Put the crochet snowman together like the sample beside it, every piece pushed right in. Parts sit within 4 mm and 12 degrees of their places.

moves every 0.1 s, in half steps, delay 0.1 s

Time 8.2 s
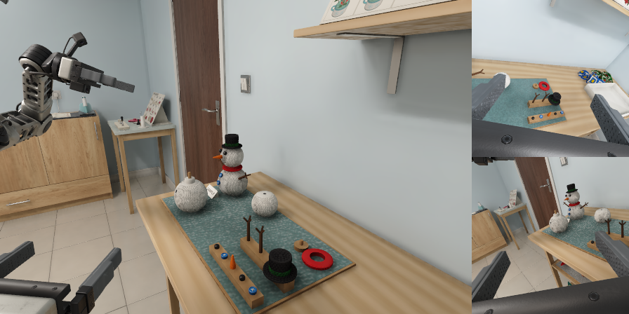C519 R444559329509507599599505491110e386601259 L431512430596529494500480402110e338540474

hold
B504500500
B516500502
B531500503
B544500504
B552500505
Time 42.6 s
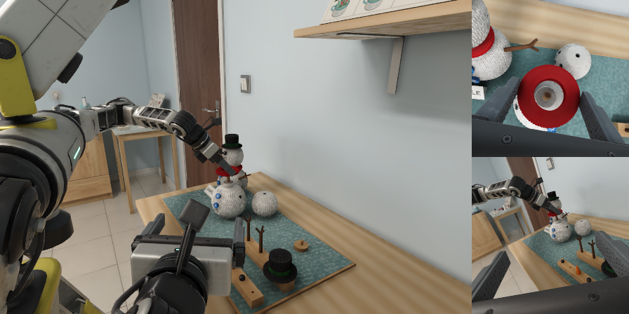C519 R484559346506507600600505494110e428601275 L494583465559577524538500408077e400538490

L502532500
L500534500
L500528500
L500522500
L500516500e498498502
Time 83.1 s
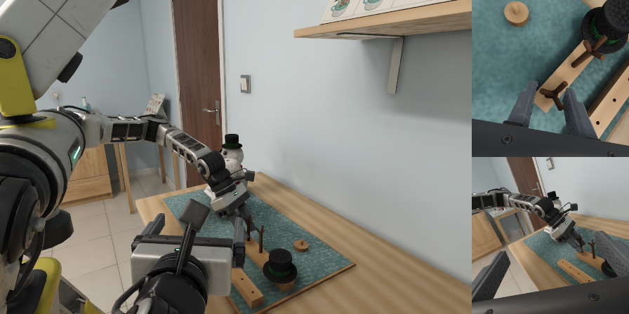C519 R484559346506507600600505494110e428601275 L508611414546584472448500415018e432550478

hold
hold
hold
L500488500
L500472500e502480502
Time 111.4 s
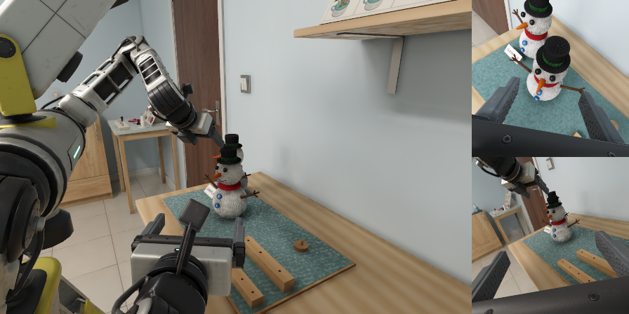C519 R484559346506507600600505494110e428601275 L481553440534566567590500456076e431492463

hold
hold
hold
hold
hold
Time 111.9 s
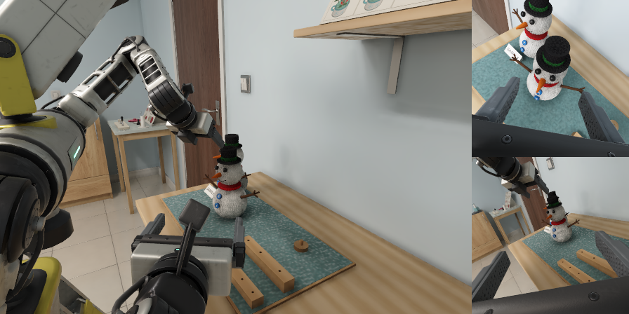C519 R484559346506507600600505494110e428601275 L481553440534566567590500455076e430492463

hold
hold
hold
hold
hold
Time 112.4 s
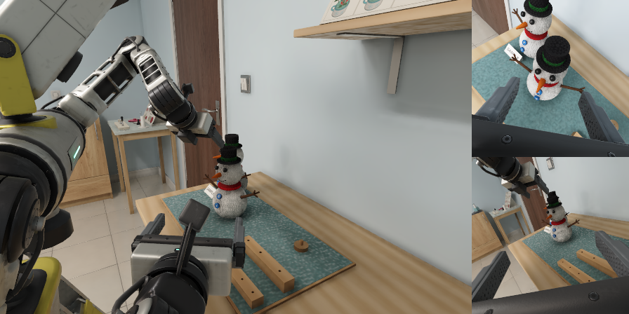C519 R484559346506507600600505494110e428601275 L481553440534566567590500455076e430492463

done
